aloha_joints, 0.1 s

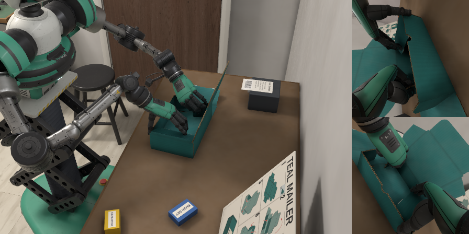R joints 60 35 -62 113 31 -79 41, 519 -46 62, 10 -8 -99, 92 38 7, 96, tips 17 -10 123, 21 103 125, 5 105 126, -11 105 122, -28 102 103. L joints 40 41 -43 110 32 -54 -28, 576 122 40, 60 24 -77, -40 92 -2, 0, tips 11 -39 123, 22 -50 125, 4 -52 124, -13 -53 121, -27 -49 109. Torso joints 227. Base. Camera 870 -901 861, -27 73 -63, 94 33 -2
[0.706, 0.710, -0.752, 1.927, 0.556, -0.945, -0.497, 0.00, 0.011, -0.039, 0.123, 0.022, -0.050, 0.125, 0.004, -0.052, 0.124, -0.013, -0.053, 0.121, -0.027, -0.049, 0.109, 1.051, 0.612, -1.074, 1.977, 0.542, -1.376, 0.722, 1.00, 0.017, -0.010, 0.123, 0.021, 0.103, 0.125, 0.005, 0.105, 0.126, -0.011, 0.105, 0.122, -0.028, 0.102, 0.103, 0.227, 0.000, 0.000, 0.000]

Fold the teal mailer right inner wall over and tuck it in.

[0.704, 0.704, -0.762, 1.898, 0.565, -0.940, -0.505, 0.00, 0.019, -0.071, 0.107, 0.019, -0.031, 0.116, 0.005, -0.043, 0.120, -0.012, -0.051, 0.120, -0.027, -0.050, 0.109, 1.125, 0.533, -1.096, 1.890, 0.585, -1.530, 0.698, 1.00, 0.015, -0.006, 0.123, 0.021, 0.103, 0.125, 0.004, 0.104, 0.125, -0.012, 0.103, 0.122, -0.028, 0.102, 0.104, 0.226, 0.000, 0.000, 0.000]
